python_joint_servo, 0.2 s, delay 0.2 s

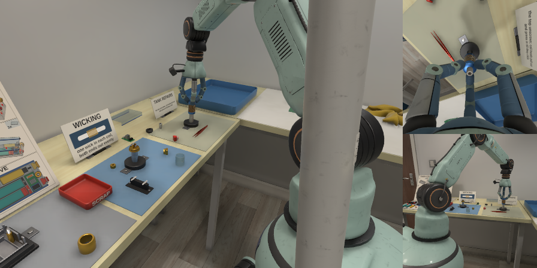R joints 20 26 83 5 61 19, 504 -184 104, 0 1 -100, 75 -66 -1, 21, tips 0 -19 146, 16 9 146, -16 10 146. Torso joints 164. Base. Camera -125 475 407, 59 -68 -44, -73 -68 6
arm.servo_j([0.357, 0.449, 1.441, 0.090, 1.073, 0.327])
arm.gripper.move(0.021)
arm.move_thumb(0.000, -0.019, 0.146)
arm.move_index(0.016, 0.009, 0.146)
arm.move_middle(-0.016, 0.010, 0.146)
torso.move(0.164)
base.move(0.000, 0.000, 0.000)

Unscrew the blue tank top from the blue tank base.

arm.servo_j([0.356, 0.450, 1.436, 0.084, 1.078, -0.582])
arm.gripper.move(0.007)
arm.move_thumb(0.000, -0.002, 0.138)
arm.move_index(-0.003, -0.002, 0.134)
arm.move_middle(0.003, -0.001, 0.135)
